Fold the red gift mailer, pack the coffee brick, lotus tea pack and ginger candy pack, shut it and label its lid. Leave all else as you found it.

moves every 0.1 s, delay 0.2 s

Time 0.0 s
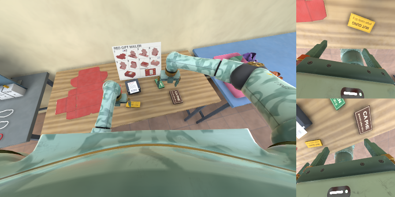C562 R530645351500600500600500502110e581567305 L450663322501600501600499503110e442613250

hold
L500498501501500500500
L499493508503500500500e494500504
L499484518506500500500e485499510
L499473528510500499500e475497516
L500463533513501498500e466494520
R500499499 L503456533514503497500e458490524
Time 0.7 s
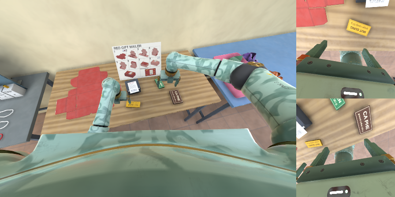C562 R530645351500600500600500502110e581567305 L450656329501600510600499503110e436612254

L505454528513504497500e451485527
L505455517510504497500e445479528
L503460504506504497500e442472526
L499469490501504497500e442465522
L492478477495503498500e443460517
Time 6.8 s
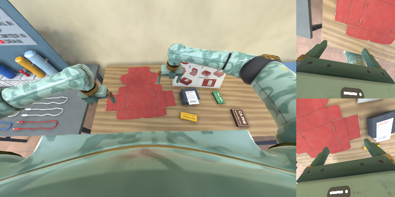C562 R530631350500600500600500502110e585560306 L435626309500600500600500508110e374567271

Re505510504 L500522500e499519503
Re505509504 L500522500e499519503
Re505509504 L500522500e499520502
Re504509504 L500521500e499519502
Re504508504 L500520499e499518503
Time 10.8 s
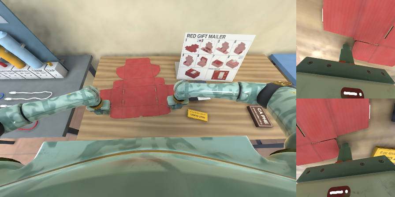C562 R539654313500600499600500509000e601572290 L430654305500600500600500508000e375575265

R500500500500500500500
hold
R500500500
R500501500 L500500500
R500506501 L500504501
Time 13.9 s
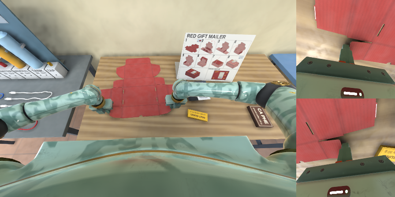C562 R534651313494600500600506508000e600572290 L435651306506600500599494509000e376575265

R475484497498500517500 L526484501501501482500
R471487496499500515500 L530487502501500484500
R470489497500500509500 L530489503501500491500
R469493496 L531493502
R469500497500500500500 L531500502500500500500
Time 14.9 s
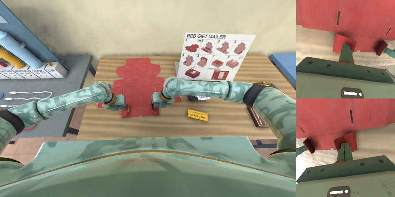C562 R506647311469595497595531507000e590578293 L464646308531595502595469508000e385582271

R508491501501500490500 L493491499499500510500
R524469502501500486500 L477469498499500514500
R540470503502500484500 L460470496499500516500
R547482508502500485500 L452482499499500515500
R542494522502500489500 L455493515501500511500
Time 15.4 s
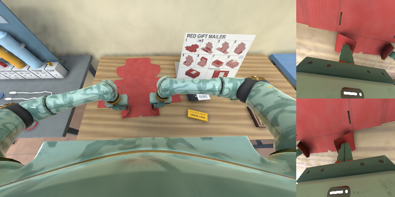C562 R513642311488599499599512508000e588572298 L456641307511599501599489508000e385578276

R531501538503500493500 L463501532502500507500
R519503549505500497500 L472504544504500504500
R512503554506500499500 L479503551505500502500
R509502555506500500500 L482501553506500501500
R508502556506500501500 L482502554506500500500
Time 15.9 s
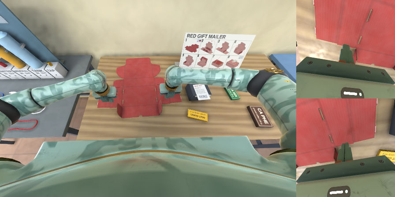C562 R528641332500600506600500508000e591567299 L439641325499600506600500508000e383573277

R508502556506500501500 L482502554507500500500
R508502555506500501500 L482502554507500500500
R508504554507500501500 L483504552507500501500
R507510549506500500500 L484509547506500501500
R505522533504500500500 L489522531
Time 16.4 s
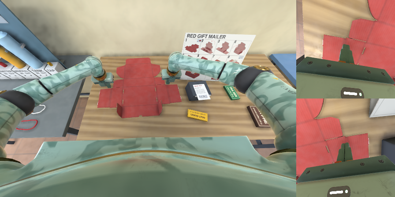C562 R532643362498599516600500508000e581568303 L429643354499599516600500508000e391574285

R503531516503500500500 L493531515503500500500
R502526505 L497526504
R501514501 L499514501
L500505500
R500505499
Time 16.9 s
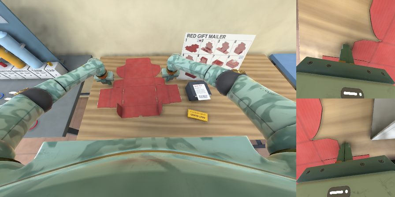C562 R534654372499598520600500508000e570573304 L426654363499598520600500508000e400578289

hold
hold
R493503500 L508502502
R487502501 L515501505
R486501501500500501500e490497503 L515500505
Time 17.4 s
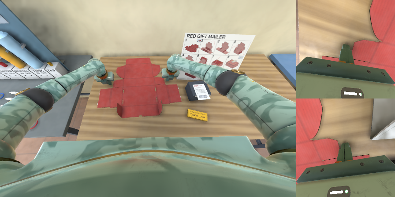C562 R534654372499598521600499508000e570573304 L426654364498598520600501508000e400578289

R492499501e497496502 L506498503
R494490501 L503489501
R493480499 L505479500
R490474499 L510474500
R490477498 L511478500
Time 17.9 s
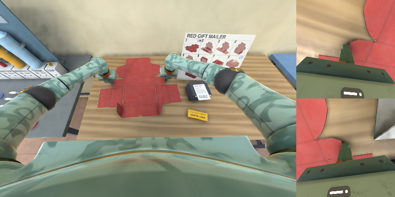C562 R531650372500598521600499508000e570571305 L430649364497598520600501508000e401577290

R499495499 L501495500
R510513500 L490513499
R510523500 L490523498
R503521500 L496521499
R497513499 L502513499
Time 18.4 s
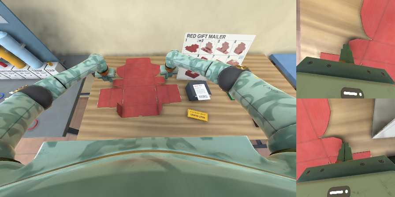C562 R532650372499598520600500508000e570571304 L429650364498598520600500508000e400577289

R495502499500500501500 L505502500501500499500
R492490499500500507500 L508490500501500494500
R488481498499500513500 L512481500501500488500e487493497
R484479498499500516500 L517479501501500484500
R480482497499500517500 L520482501502500482500
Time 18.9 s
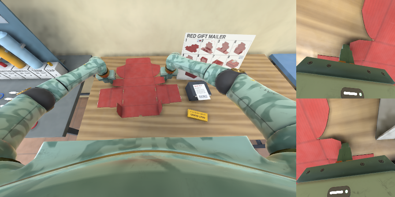C562 R530651372492598520600506507000e570572304 L430650364504598521600494508000e401578289

R475484497499500517500 L526484502502501482500
R470486497498499516500 L530486502501501484500
R470489498499500510500 L531489503501500490500
R469493497500500504500 L531493502
R468499496500500500500e480497506 L531499502500500500500
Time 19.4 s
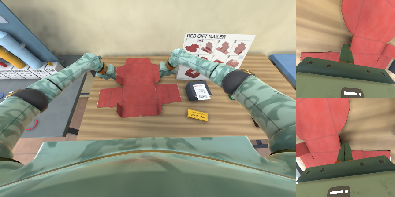C562 R517641371465592518594534507000e575572302 L444641365532592523594465507000e397577287

R470505497500500498500 L530505502500500502500
R473512497500500497500 L527512502500500503500
R477518497501500497500 L523517501500500504500
R483521497501500496500 L517521500500500504500
R491518498500500495500 L510518500499500505500
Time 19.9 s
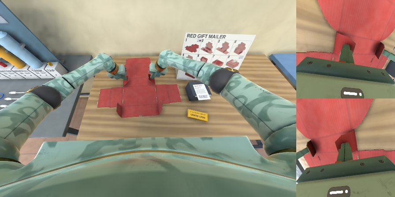C562 R503644370467593518595532507000e564572305 L458644366529593523595468507000e405579291

R506495500501500490500 L494494499499500509500
R523471502502500485500 L478470498499500514500
R539468504502500484500 L462468497499500517500
R550480502501500485500 L451480494499500516500
R553493494498500488500e535489500 L448494485497500511500
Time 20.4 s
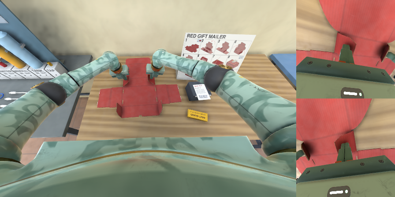C562 R505642370484597520599515508000e559570306 L455642366513597522599485507000e409577294

R553501484496500492500e541493495 L450501475495500506500
R551504474494500496500 L455504466493500502500
R549504468493500499500 L458504460492500500500
R547505466492500499500 L460505458492500500500
R547505466492500499500 L460505459492500500500
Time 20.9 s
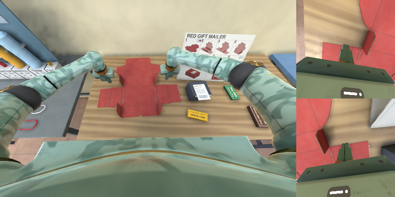C562 R532640362499599515600500508000e578565305 L430640354499599514600500507000e393573288

R546507466492500499500 L460507460492500499500e471489473
R543511468492500500500 L464510462493500499500
R530523478494500500500 L474522473495500500500
R516533489 L486533486497500500500
R507528496 L494528496
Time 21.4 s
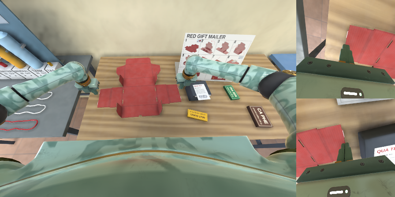C562 R556647345499600501600501508000e600566294 L408647334500600501600500507000e376570272

R503515499 L498515499
R501505499 L500505499500500500500
R500504499
hold
hold
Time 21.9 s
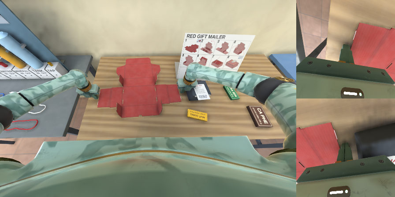C562 R558655344500600501600500508000e599570293 L407655333500600500600500508000e378573272

R494502498 L505502500
R488501497 L510500501
R488501497 L510500501
R494499498 L505498501
R495492498 L503491501
R495483499 L504483500
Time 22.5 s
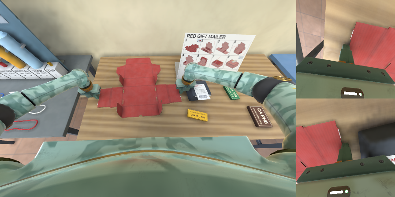C562 R555654343501600500600499507000e598570293 L409654333499600500600501508000e379573272

R493478500 L508478500
R490478499 L510478501
R488480499500500501500 L512480501
R488485498 L512486501
R501502499 L499503500
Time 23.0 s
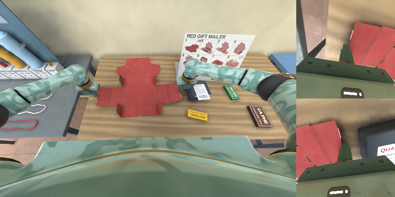C562 R553646343501600500600499507000e600566294 L411645333499600500600501508000e377569273

R513521500 L486521498
R512528500 L488527498
R504523500 L496523499
R498512500500500500500 L502512500
R495502499500500501500 L504502500500500499500
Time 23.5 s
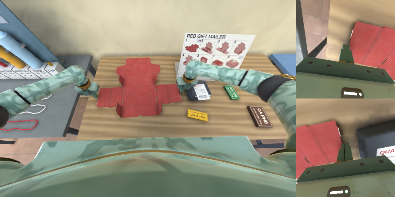C562 R556652343500600500600500507000e599569293 L408652333500600500600500507000e378572272

R493489499500500508500 L507490500501500492500
R489480498499500515500 L512480500501500485500
R485477498498500518500e515492493 L516477500502500482500
R481479498498500519500 L519479501502501481500
R475483498499500517500 L525483502501501483500
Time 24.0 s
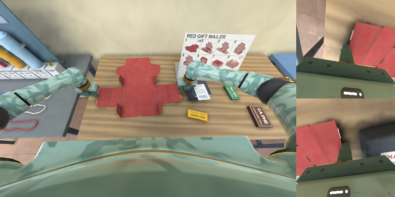C562 R553649343487599499599513507000e603568290 L411648333513599501599487508000e375570269

R469486497499500513500 L531486502501500487500
R468489497499500507500 L532490503
R470488498500500503500 L529489502500500497500
R471485498 L529486502
R471482497 L530482502
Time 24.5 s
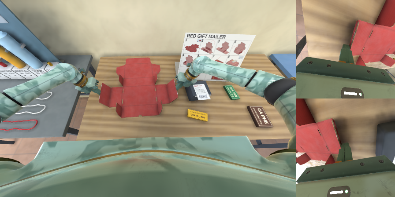C562 R542641342467594497594533506000e604567290 L422640334533594503594467507000e375570269

R470482497 L530481502
R469482497 L530482502
R468486497 L533486502
R467490497 L534490502
R466496497 L534496503
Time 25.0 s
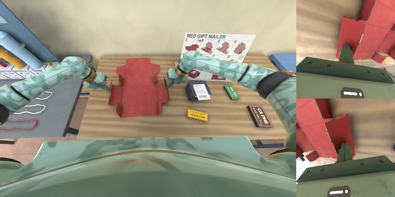C562 R527632341466594497594534506000e598565296 L438632335534594502594466507000e378569274

R466500497 L534500503
R468505497 L533506502
R475507497 L526507501
R505500500 L495500499
R537492502 L463492497
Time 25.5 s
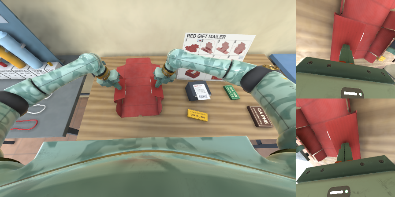C562 R507631340466594497594534506000e584567302 L457631336534594502594466507000e389573284

R554492504501500497500 L446492495500500503500
R558498504501500494500 L442498495500500506500
R559503505500500491500 L440503495499500509500
R557502505500499490500 L442504494499501510500
R547491504501494489500 L452502486499506511500
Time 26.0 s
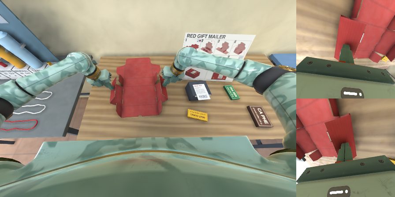C562 R528629341471596498596529506000e599562296 L436629335529596502595471507000e377566275

R531479502502488489500 L466500475500512511500
R507470500503480490500 L484500465501520510500
R485467499503473491500 L499500459501526509500
R464477499502471493500 L510501461501529507500
R451491499502471495500 L516502466501529506500
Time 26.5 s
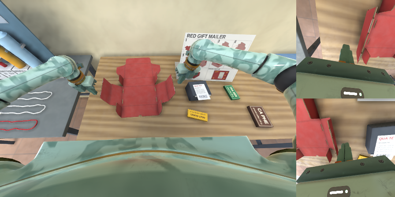C562 R544622342488599498596512524000e603556296 L418630325512599500599488490000e370562267

R446500499502471496500 L519503469501529505500
R446503499503472496500 L520504470501529504500
R447509498502472497500 L523506471501528502500
R448517497501471499500 L526509472500529501500
R450523497501471500500 L527511474500529501500
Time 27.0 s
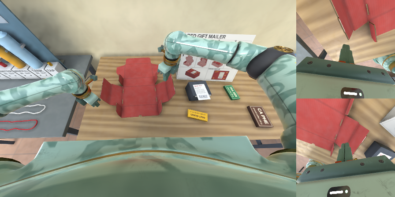C562 R516617342500600499567501574000e577556309 L428631305501600500577499436000e369564264

R452526497501471501500 L528512476500529500500
R454530496501471501500 L530514478500529500500
R458535496500472501500 L530516482500527500500
R466542497500475501500 L530520491500525500500
R475544498501479501500 L529522499500521500500
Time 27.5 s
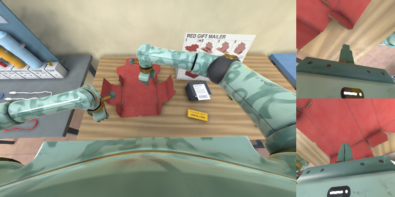C562 R493630341501600499524500597000e556564309 L441637293500600500537500407000e375572267

R487529498501487501500 L519515501500513500500
R496510499
L500500499500500499500
hold
L500499500
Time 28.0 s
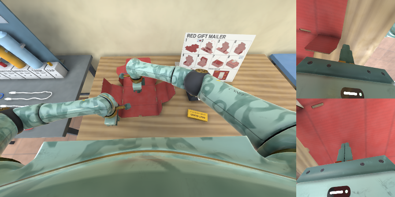C562 R481646340500600499493501600000e540572303 L452645291500600500507500400000e383580271

hold
R500501500500500500540
R500504500500500500540
R500507500500500500540
R500508501500500500540
